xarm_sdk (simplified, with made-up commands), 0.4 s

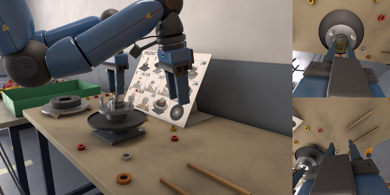R 464 -396 188, 14 -6 -99, -42 -91 -1, 47. L 452 -122 162, 0 0 -100, 0 -100 0, 36. Base. Camera 41 -772 341, 62 74 -26, 76 -65 -2
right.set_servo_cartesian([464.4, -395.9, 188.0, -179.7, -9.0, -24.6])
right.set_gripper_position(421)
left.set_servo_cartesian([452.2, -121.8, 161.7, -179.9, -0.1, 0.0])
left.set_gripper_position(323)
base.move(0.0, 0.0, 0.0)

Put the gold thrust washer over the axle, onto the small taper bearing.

right.set_servo_cartesian([464.3, -395.6, 188.1, -179.7, -9.0, -24.6])
right.set_gripper_position(426)
left.set_servo_cartesian([451.7, -121.2, 153.4, -179.8, -0.1, -0.1])
left.set_gripper_position(4)
base.move(-0.1, 0.0, 0.0)
